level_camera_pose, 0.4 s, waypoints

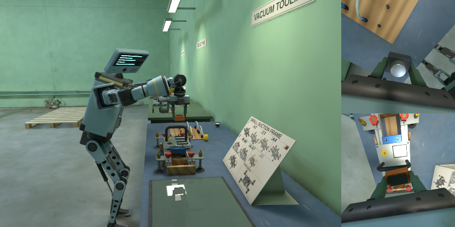R 48 274 1228, -1 100 1, 98 1 19, 55. L -53 358 1863, 1 100 -1, -91 0 -41, 56. Base. Camera 529, 0 20 98, 100 1 0
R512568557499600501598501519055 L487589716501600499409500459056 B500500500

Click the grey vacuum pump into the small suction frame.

R516585547499600500600501510045 L487589716501600499409500459046
